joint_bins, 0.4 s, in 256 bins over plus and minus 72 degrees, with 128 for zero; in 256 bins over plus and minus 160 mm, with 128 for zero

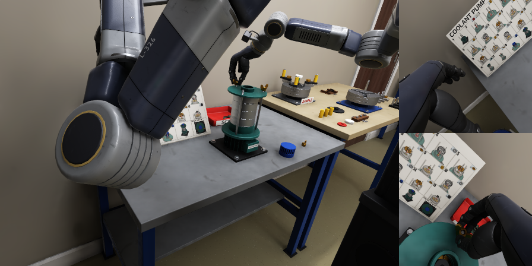R joints 37 63 -81 87 42 -65 35, 582 -118 260, 0 0 -100, 97 25 0, 8, tips 16 35 124, 24 58 126, 6 57 125, -10 43 56, -22 42 51. L joints 92 41 -67 127 47 -95 8, 383 329 336, 0 0 -100, -100 0 0, 96, tips 15 12 123, 21 -106 124, 4 -106 125, -13 -107 122, -28 -104 102. Torso joints 708. Base. Camera -221 424 491, 81 -40 -43, -41 -91 8

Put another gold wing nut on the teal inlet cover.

128 128 128 128 128 128 128 21 127 115 132 129 136 131 128 134 131 128 128 128 128 128 128 128 128 128 128 128 128 128 255 128 128 128 128 128 128 128 128 128 128 128 128 128 128 128 128 128 128 128
